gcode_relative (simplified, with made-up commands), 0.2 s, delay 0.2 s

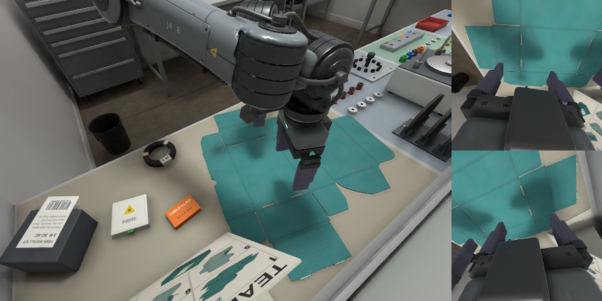R 475 -122 146, 3 0 -100, 90 -43 2, 94. L 284 -68 141, 0 1 -100, 92 -39 0, 94. Camera 634 -366 496, -57 33 -75, 55 83 -5

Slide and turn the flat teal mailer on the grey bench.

T1 G91 G1 X-0.3 Y0.4 Z-0.2
